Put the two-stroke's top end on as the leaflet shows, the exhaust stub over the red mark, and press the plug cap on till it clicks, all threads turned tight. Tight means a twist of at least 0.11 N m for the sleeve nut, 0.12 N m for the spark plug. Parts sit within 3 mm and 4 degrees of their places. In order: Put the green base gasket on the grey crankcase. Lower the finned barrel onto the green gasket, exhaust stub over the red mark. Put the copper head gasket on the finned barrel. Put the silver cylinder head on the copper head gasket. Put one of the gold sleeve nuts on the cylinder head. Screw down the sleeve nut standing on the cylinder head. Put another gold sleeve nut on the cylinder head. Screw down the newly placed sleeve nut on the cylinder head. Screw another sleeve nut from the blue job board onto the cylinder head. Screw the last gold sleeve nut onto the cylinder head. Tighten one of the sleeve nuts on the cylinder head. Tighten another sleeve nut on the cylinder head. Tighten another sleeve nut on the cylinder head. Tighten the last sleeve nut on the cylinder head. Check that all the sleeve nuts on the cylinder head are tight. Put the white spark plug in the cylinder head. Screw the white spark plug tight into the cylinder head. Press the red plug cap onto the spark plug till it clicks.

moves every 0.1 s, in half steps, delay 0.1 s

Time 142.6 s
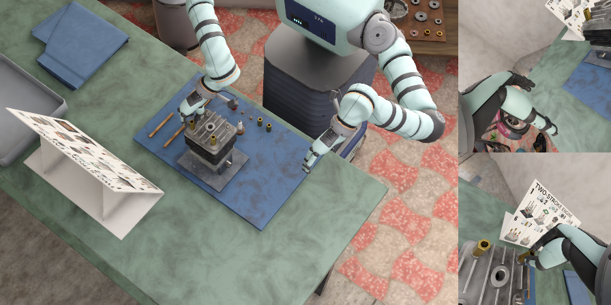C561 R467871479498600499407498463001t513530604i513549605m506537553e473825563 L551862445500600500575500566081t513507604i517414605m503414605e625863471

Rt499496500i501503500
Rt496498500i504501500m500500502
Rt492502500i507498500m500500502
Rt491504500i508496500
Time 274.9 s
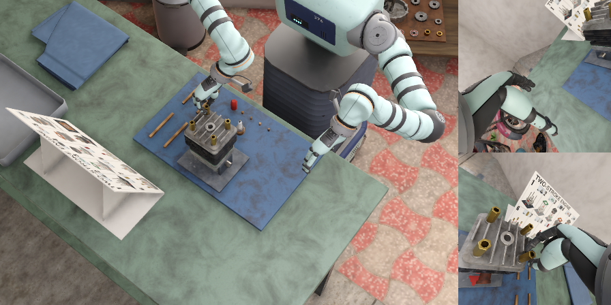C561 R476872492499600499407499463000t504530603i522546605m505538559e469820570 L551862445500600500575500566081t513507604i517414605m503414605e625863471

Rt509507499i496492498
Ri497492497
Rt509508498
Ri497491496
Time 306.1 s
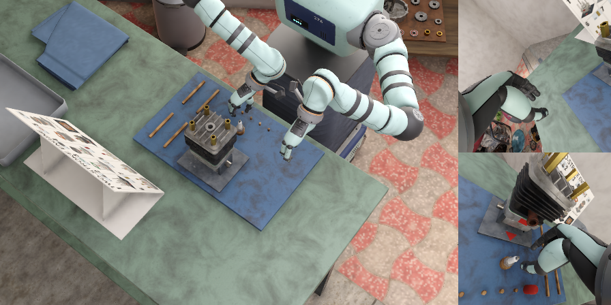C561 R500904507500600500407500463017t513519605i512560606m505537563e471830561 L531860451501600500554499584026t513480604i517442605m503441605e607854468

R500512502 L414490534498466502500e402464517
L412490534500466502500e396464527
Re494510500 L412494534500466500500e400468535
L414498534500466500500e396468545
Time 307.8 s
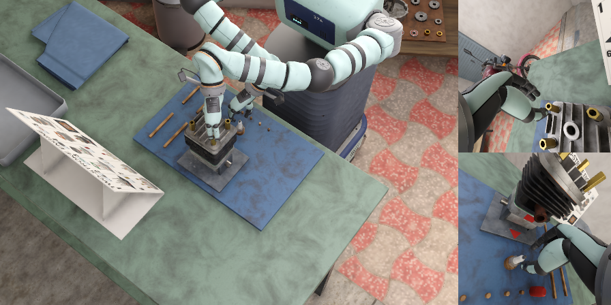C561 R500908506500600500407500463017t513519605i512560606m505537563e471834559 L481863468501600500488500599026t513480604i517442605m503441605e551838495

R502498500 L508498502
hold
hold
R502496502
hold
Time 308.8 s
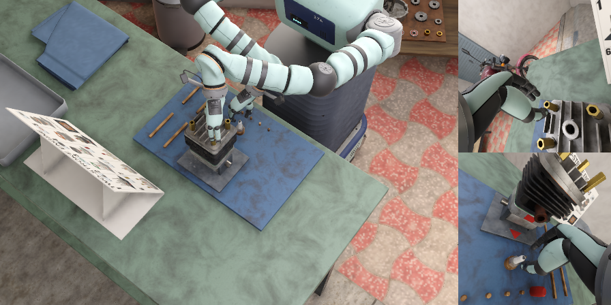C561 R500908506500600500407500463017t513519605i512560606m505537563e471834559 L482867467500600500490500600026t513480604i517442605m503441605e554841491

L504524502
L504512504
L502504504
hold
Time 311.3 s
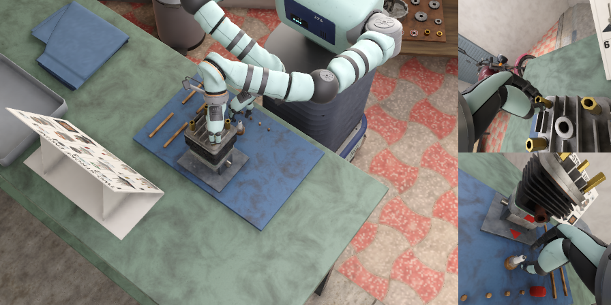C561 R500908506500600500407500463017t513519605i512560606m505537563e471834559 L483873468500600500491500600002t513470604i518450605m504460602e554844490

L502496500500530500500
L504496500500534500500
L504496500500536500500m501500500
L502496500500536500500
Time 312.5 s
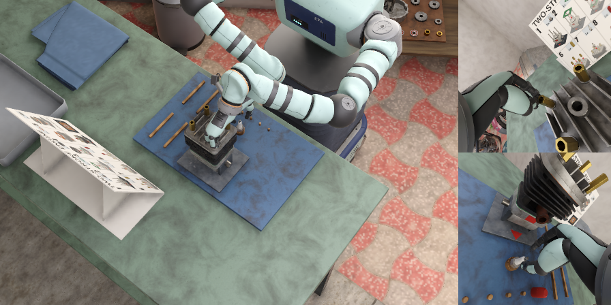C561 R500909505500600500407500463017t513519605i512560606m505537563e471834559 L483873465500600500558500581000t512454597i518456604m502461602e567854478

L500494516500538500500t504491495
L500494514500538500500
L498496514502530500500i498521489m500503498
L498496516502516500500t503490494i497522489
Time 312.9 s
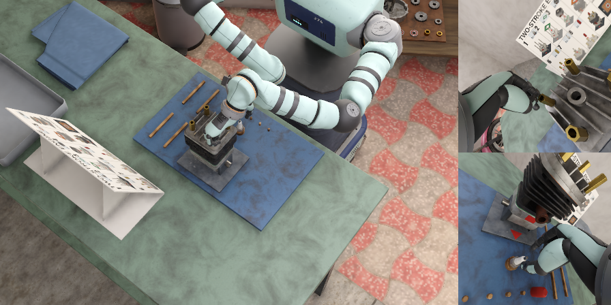C561 R500908505500600500407500463017t513519605i512560606m505537563e471834559 L483873465500600499578500563000t513451597i519454605m504465600e570857477

Lm500501500
hold
L502494508500500500500t503491494m499500500
Li497521490
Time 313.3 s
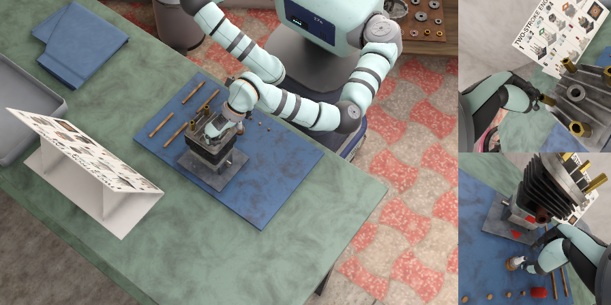C561 R500909505500600500407500463017t513519605i512560606m505537563e471834559 L483873465500600500581500558000t514451597i519454606m504466600e570858476

Li498520491
hold
Lt504492494
L502494508t504493495i501519491
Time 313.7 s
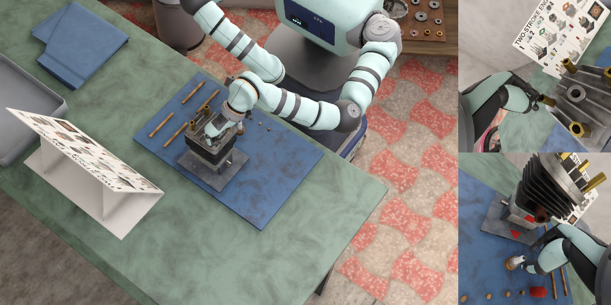C561 R500908506500600500407500463017t513519605i512560606m505537563e471834559 L483873465500600500581500559000t511450597i517455606m504466599e570858476

L502482506t502504500i502509496m498493502
L504472504t501522505i503491502m498480505
L502470508500504500500t500531506i504484503m497473506
L500472512500508500500i502484503m498477505
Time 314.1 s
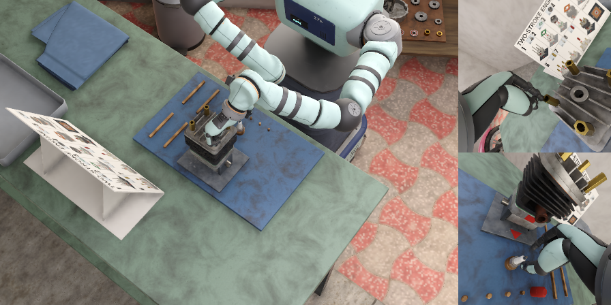C561 R500908506500600500407500463017t513519605i512560606m505537563e471834559 L483869464500600500581500558000t513457598i520453606m502458601e570857476

L498482510498510500500t499518503i500488502m500488502
L496492510500510500500t500507501i499495500m501496501
L496494510500510500500t501502501i498499499
L496494512500510500500i499500499m501500500
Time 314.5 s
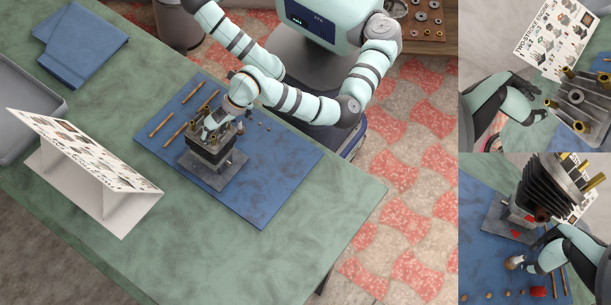C561 R500908506500600500407500463017t513519605i512560606m505537563e471834559 L483867467500600500585500552029t511482603i520439609m502440605e569855477

L498494512500510500500t501499501i499498499
L500494510500508500500i500497499
Li500497498
L500496504
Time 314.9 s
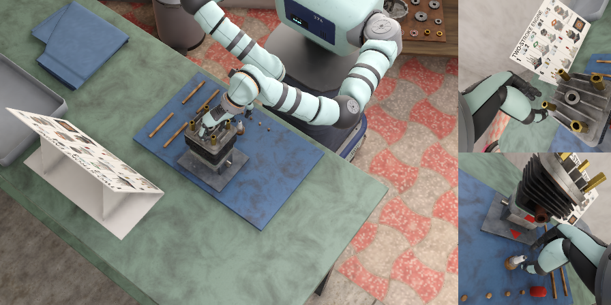C561 R500908506500600500407500463017t513519605i512560606m505537563e471834559 L482866468500600500589500546027t512481604i518442609m503440605e569855477

Lt501499501i499498498m501501501
Li499501498
hold
hold
hold
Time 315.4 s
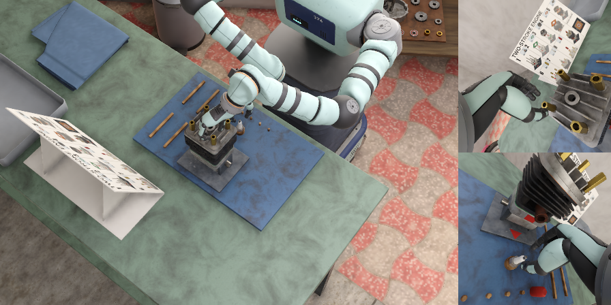C561 R500908506500600500407500463017t513519605i512560606m505537563e471834559 L482866468500600500589500546026t513480605i518442605m504441605e569855477

L500496502
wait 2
L502504500500504502500
L502512498500506502500
L504520498500506500500
L502524500500506500500
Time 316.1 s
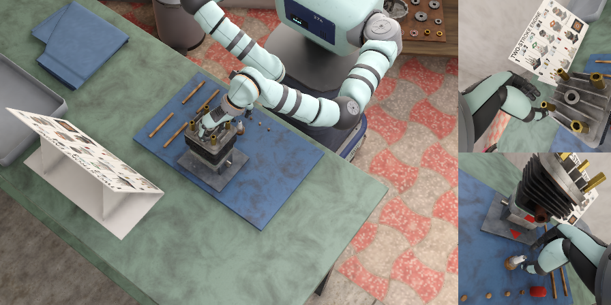C561 R500908506500600500407500463017t513519605i512560606m505537563e471834559 L482868468500600500590500544026t513480605i518442605m504441605e569857477

L502522502
L502514504
hold
L500498502
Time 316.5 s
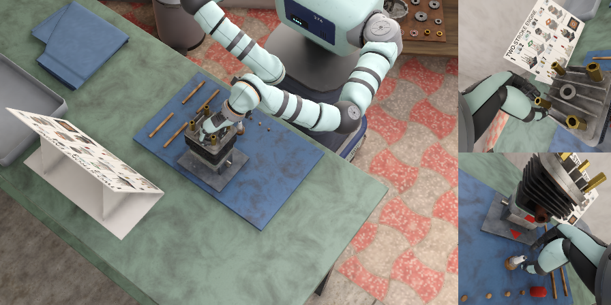C561 R500908506500600500407500463017t513519605i512560606m505537563e471834559 L482873467500600500591500542026t513480605i518442605m504441605e570860476

hold
hold
Lt500496500i500503500m500503500
Lt500494500i500505500m500505500
Li500506500m500506500
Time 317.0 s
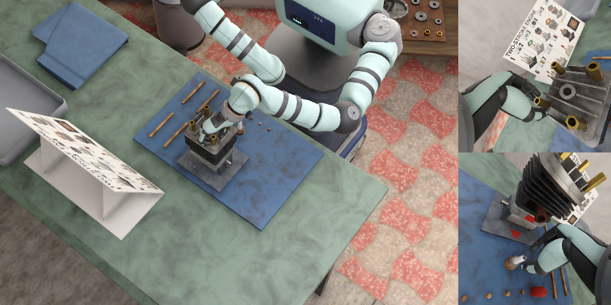C561 R500908506500600500407500463017t513519605i512560606m505537563e471834559 L482873467500600500591500542025t513479605i518442605m504442606e570860476

Lt500495500i500506500m500506500
Lt500495500i500506500m500506500
Lt500495500i500501500m500506500
Lt500498500m500506500
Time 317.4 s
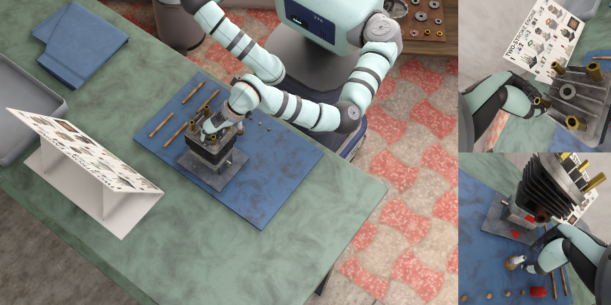C561 R500908506500600500407500463017t513519605i512560606m505537563e471834559 L482873467500600500591500542012t513473605i518448606m504449606e570860476

Lt500500499m500506499
Lt500498499i500503499
Lt501485496i500511497m500503498
Lt502476491i499516494m500505497
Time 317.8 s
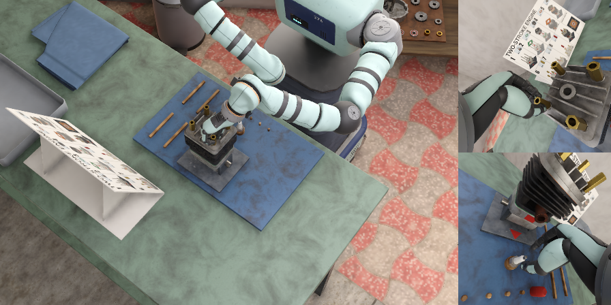C561 R500908506500600500407500463017t513519605i512560606m505537563e471834559 L482873467500600500591500542008t513472605i518448606m504455606e570860476

Lt502475489i499516493m500506496
Li499517493
Lt502477490
Lt502476489i499519492
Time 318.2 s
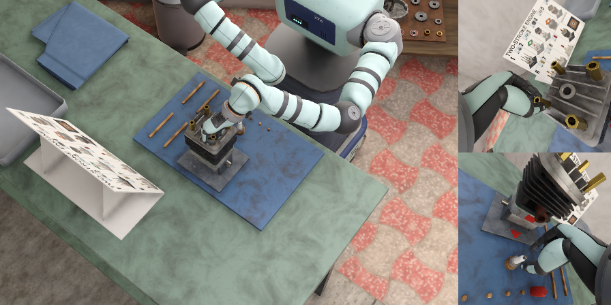C561 R500908506500600500407500463017t513519605i512560606m505537563e471834559 L482873467500600500591500542004t513469604i518449606m503456604e570860476

L500496504t503473487i498520491m501505498
Lt503470485i496521490m501506497
L500496502500502500500t504469484m501508496
L500496502500512500500i498522490
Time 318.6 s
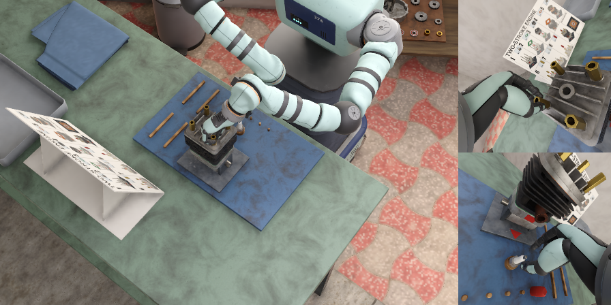C561 R500908506500600500407500463017t513519605i512560606m505537563e471834559 L482873468500600500591500542003t514469604i518450605m503456604e570861476

L498496502500526500500t500470484
L498496502500532500500t497471484i499524488m500504497
L498496502500532500500
L498496502498532500500
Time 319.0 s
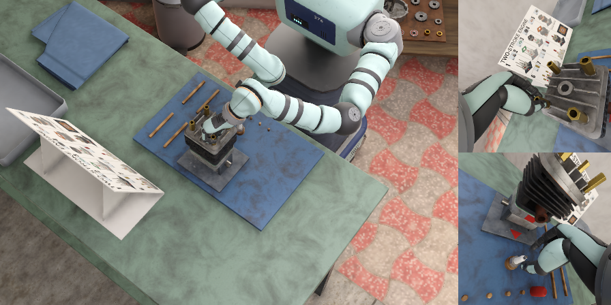C561 R500908506500600500407500463017t513519605i512560606m505537563e471834559 L482873467500600500596500527001t518468604i519449606m504459603e570862476

L498496502498532500500
L498496502500532500500
L498496502500530500500
L498496502500518500500t496471484i497523489m501503499
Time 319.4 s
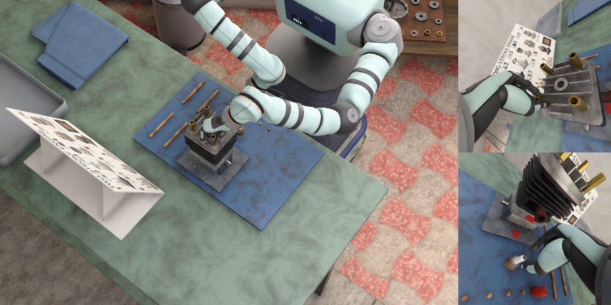C561 R500908506500600500407500463017t513519605i512560606m505537563e471834559 L482873467500600500600500500000t518468604i520450605m503459603e568863477

hold
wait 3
Lt494471484i498524488
hold
hold
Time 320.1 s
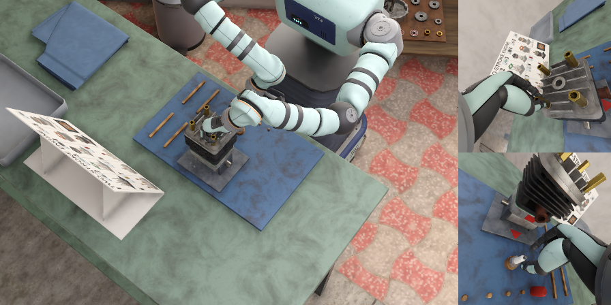C561 R500908506500600500407500463017t513519605i512560606m505537563e471834559 L482873467499600500600501495001t518468604i519450606m504459603e568863477

L500498504
hold
hold
Lt493471484m500502499
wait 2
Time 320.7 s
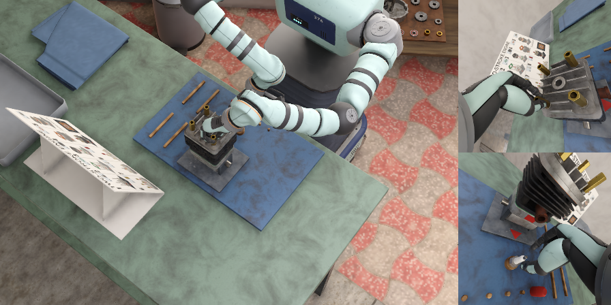C561 R500908506500600500407500463017t513519605i512560606m505537563e471834559 L482873467499600500600501495001t517467604i519450606m503459603e568863477

hold
L500498502t492472484m501503498
hold
Lt496485494i498513495m501502499
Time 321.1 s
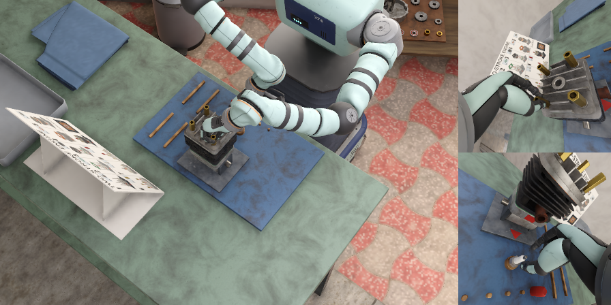C561 R500908506500600500407500463017t513519605i512560606m505537563e471834559 L482873467499600500600501495001t516467604i519450606m503458604e568863477

Lt501500500i500501500m500501500
Lt500501500i500499500m500499500
Lt499501500i500499500m499498500
Lt499501500i500498500m500497500
Lt499502499i500498499m500496500
Lt497509499i499492499m499487501
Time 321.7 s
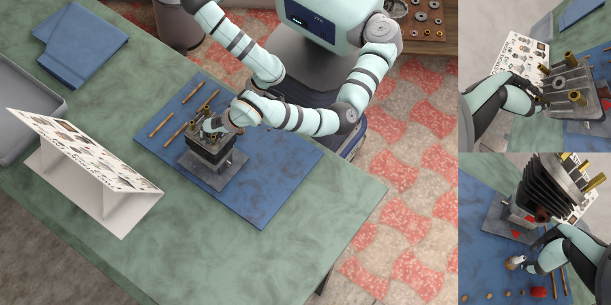C561 R500908506500600500407500463017t513519605i512560606m505537563e471834559 L482873467500600500600500495005t518470605i520447606m503457603e568863477

Lt495511499i499491499m500486501
Lt496507500i499495500m500483501
Li499501500m501493501
Lt499500501i499503500m501499501
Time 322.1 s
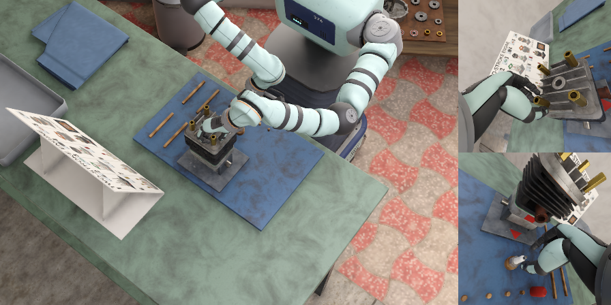C561 R500908506500600500407500463017t513519605i512560606m505537563e471834559 L482873467500600500600500495027t514479604i519439605m503441604e568863477

hold
hold
Li500501500m500501500
hold
L500496504500496500500
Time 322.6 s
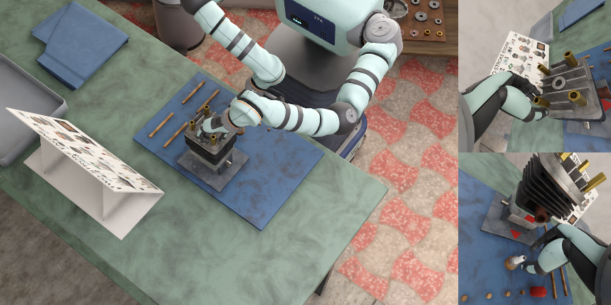C561 R500908506500600500407500463017t513519605i512560606m505537563e471834559 L482873467500600500600500495025t513479605i518442605m504442605e568863477

L500496502500492500500
L500496502498486500500
L500496502498476500500
L502496502500470500500
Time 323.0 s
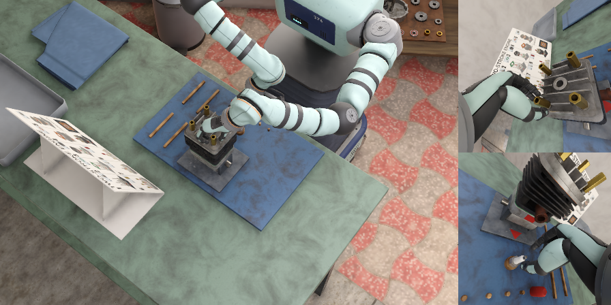C561 R500908506500600500407500463017t513519605i512560606m505537563e471834559 L482873467500600500600500501024t513479605i518442605m504442605e569863477

L502496502500466500500
L500496502500464500500
L500496502500466500500
L502496504500468500500
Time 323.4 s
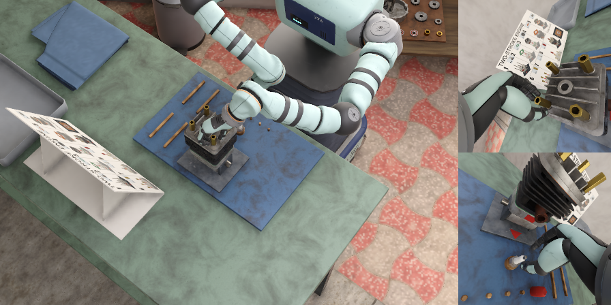C561 R500908506500600500407500463017t513519605i512560606m505537563e471834559 L482873467500600500595500530024t513479605i518442605m504442605e570861476

L502496504500472500500
L502496502500480500500
L502498502498486498500
L500496502498492500500
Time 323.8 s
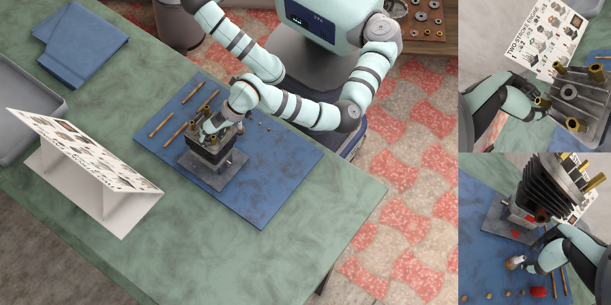C561 R500908506500600500407500463017t513519605i512560606m505537563e471834559 L482873467500600500589500546024t513479605i518442605m504442605e570859476

L500496504500498500500
hold
hold
hold
Lt501486499i500507500
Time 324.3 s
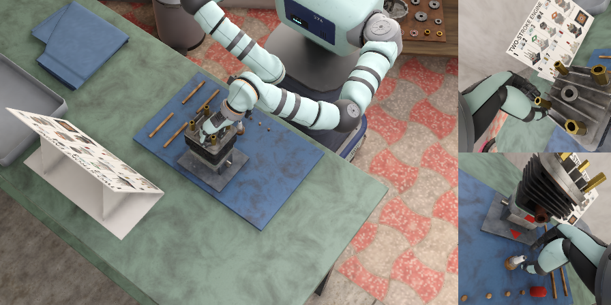C561 R500908506500600500407500463017t513519605i512560606m505537563e471834559 L482873467500600500587500549024t513479605i518442605m504442605e570859476

Lt503478495i500515495
Lt503477494i500515495
Lt504475489i499515493
Lt504473487
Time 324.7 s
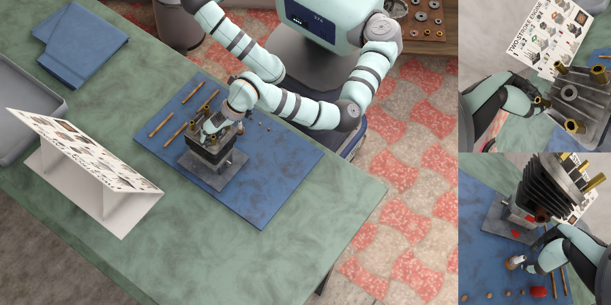C561 R500908506500600500407500463017t513519605i512560606m505537563e471834559 L482873467500600500587500549012t514470604i519449604m504442605e570859476

hold
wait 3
L498496500500514500500
L498496500500528500500
L498496500500532502500
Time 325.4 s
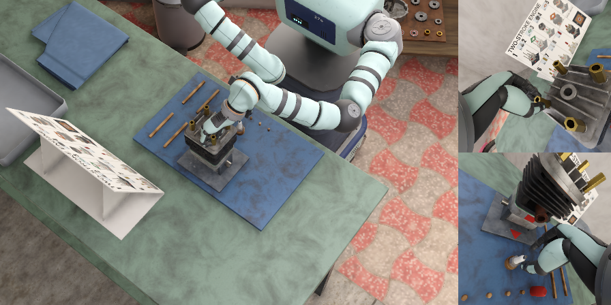C561 R500908506500600500407500463017t513519605i512560606m505537563e471834559 L482873467501600500590500543011t514469604i518448604m504442605e570860476

L498496502500534500500
L496496502500534500500
L496496502500532500500
L498496504500520500500
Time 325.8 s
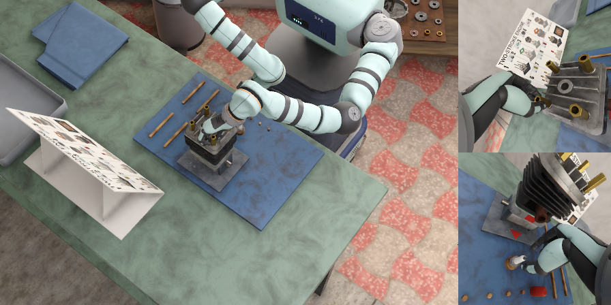C561 R500908506500600500407500463017t513519605i512560606m505537563e471834559 L482873467500600500598500522011t517469604i517448604m504442605e570861476

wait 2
Lt500480491i500512495
Lt500493498i500504499
Lt500501500i500499500m500499500
Lt500501500i500499500m500498500
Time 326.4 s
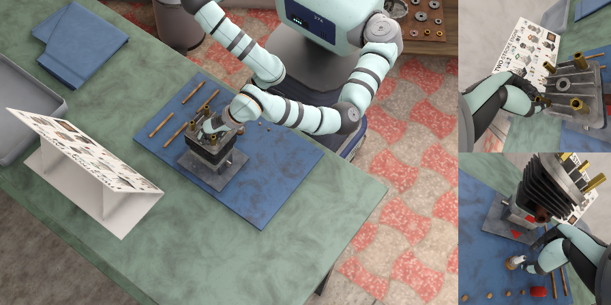C561 R500908506500600500407500463017t513519605i512560606m505537563e471834559 L482873467500600500599500513013t517470604i517447604m504442605e570862477

Lt500501500i500498500m500497500
Lt500501500m500498500
Lt500500499m500501500
Li500501500m500503500
Li500503500m500504500
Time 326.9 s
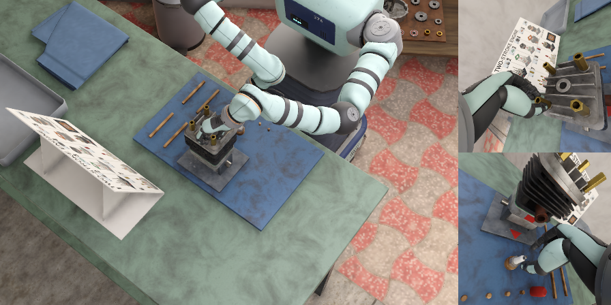C561 R500908506500600500407500463017t513519605i512560606m505537563e471834559 L482873467500600500599500513017t517473604i517445604m504440605e569862477

hold
hold
R502480506 Lt499508500i500494500m500496500
R502460510 L500494502t497513500i500490500m500494500
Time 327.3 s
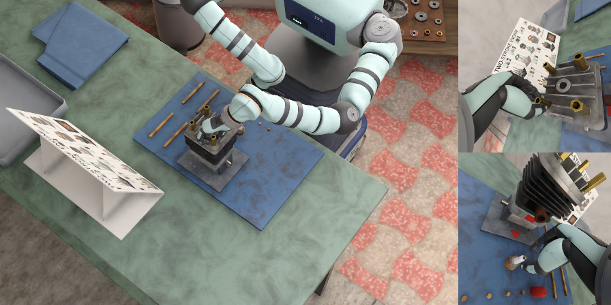C561 R500908506500600500407500463017t513519605i512560606m505537563e471834559 L482873467500600500599500513015t517473604i517447604m504443605e569862477

R502436514 L502482502i500491501
R504414518 L502466504t497506500
R506398518500494500500 L502450504t498501500
R506394516500488500500 L506442502
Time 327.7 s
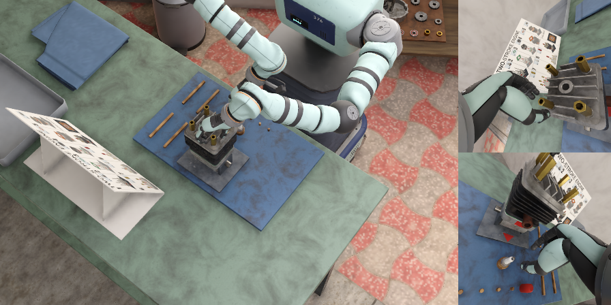C561 R501892509500600499407500462017t513519605i512559606m505537563e471821567 L482868467500600500599500513035t514485604i517437605m504438605e568857477

R508394512500482500500 L526444496498494500500
R510396508502476500500e498460542 L552454486498486500500
R510408506502476500500 L576474478500482500500
R508424504500480500500 L590496474500478500500
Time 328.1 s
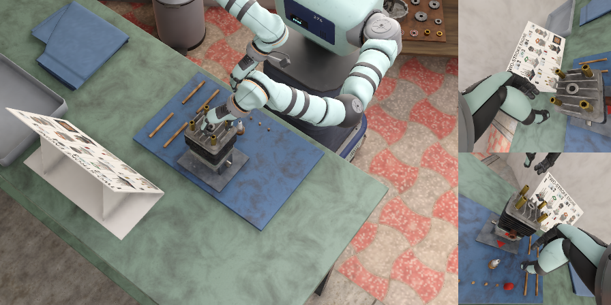C561 R502872511500600500413500450017t513519605i512559606m505537563e471813575 L487858465500600499598500518034t513484604i517437605m504437605e572853476

R508444502500486502500 L598504471500476500500
R504464504500492502500 L598504473502476500500
R502482504500496500500 L596504473502476500500
L596504473500476498500
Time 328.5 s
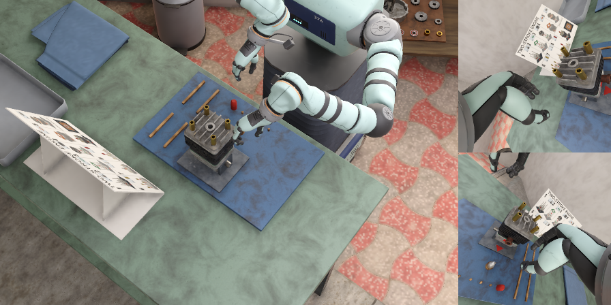C561 R504860511500600500419500441017t513519605i512560606m505537563e471808580 L508858459499600499594501535034t513484604i517437605m504437605e592854469

L596504473500476498500e582508496
L596504475500476500500e582508502
L594504475500476500500e584500508
L592504475502478498500
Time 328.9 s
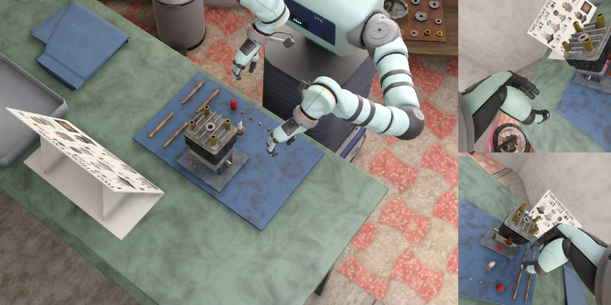C561 R504859511500600500420500440017t513519605i512560606m505537563e471808580 L529860452499600499585501552034t513484604i517437605m504437605e612855469

L578504478502482498500
L562500484500484498500
L542500490500488498500
L526498494500494500500
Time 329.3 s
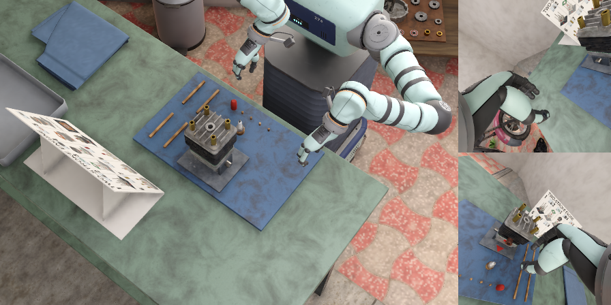C561 R504859511500600500420500440017t513519605i512560606m505537563e471808580 L548861446500600499576501565034t513484604i517437605m504437605e631853473

L512498498
L504498502500498498500
hold
hold
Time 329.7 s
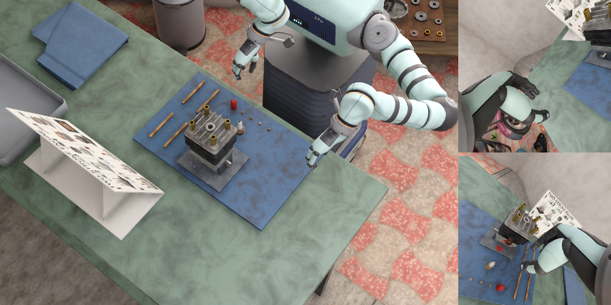C561 R504859511500600500420500440017t513519605i512560606m505537563e471808580 L551862445500600500575500567034t513484604i517437605m504437605e632853474

hold
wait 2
R498498504 L498496504
hold
hold
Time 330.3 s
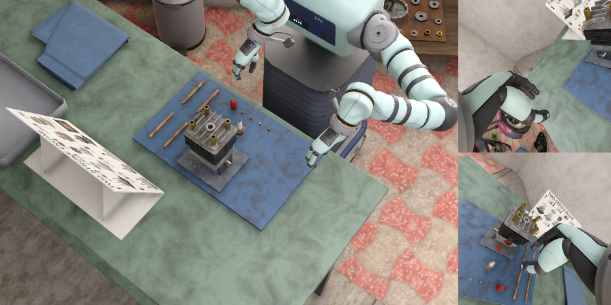C561 R504859511500600500420500440017t513519605i512560606m505537563e471808580 L551862446500600500574500567034t513484604i517437605m504437605e632853473

hold
L500496502
Rt500497500i500505500m500500503
Rt500488501i500514501m499504518
Rt500478500i503522500m498523536
Rt500476499i503523498m498543537
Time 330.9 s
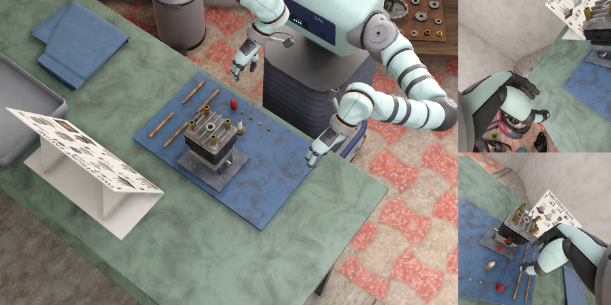C561 R504859511500600500420500440036t513508606i513573607m504541582e471808580 L551862445500600500574500567034t513484604i517437605m504437605e632853473

Rt500481497i505516497m499544523
Rt500490498m500529508
Rm500517501
Ri501501500
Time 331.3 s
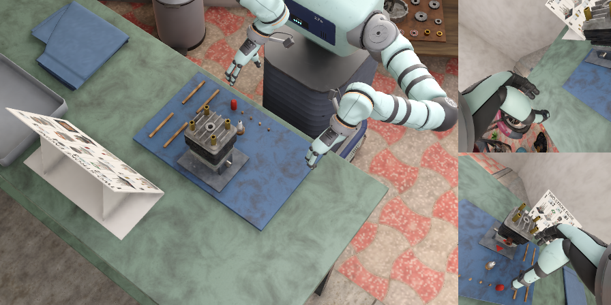C561 R504859511500600500420500440080t513490603i517588604m503583606e471808580 L550862445500600500574500567034t513484604i517437605m504437605e632853473

Rt500501500i500498501m500501499
R496496496500496500500t500506501i500488501m500492499
R490496484500492500500t500512501i500484501m500489499
R482496468500484500500t500515501i500487500m500488500
